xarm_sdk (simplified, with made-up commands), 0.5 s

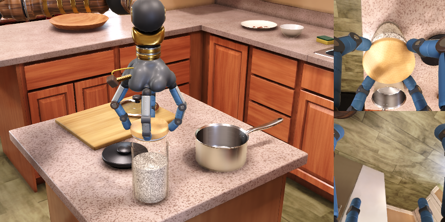R 563 -370 367, 9 5 -99, 77 -64 4, 195, tips 0 -110 179, 109 0 179, 0 109 179, -109 0 179. L 756 180 220, -1 -1 -100, -88 -48 1, 92, tips 0 55 178, 56 0 178, 0 -57 178, -55 0 178. Camera 1319 -663 708, -47 78 -41, 86 52 0
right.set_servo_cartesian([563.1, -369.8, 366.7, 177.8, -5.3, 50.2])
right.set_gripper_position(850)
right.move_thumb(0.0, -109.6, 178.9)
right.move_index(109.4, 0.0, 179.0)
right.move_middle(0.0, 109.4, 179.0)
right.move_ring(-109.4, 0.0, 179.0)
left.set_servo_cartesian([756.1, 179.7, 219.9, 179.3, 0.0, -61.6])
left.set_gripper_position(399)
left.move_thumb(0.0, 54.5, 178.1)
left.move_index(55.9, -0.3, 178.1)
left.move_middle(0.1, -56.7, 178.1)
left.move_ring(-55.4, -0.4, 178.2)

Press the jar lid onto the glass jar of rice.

right.set_servo_cartesian([563.1, -369.9, 366.8, 177.8, -5.4, 50.2])
left.set_servo_cartesian([756.1, 178.5, 205.3, 179.6, -0.1, -61.6])
left.set_gripper_position(334)
left.move_thumb(0.0, 28.3, 169.0)
left.move_index(18.0, -0.2, 164.1)
left.move_middle(0.0, -18.0, 163.7)
left.move_ring(-18.0, -0.1, 164.1)
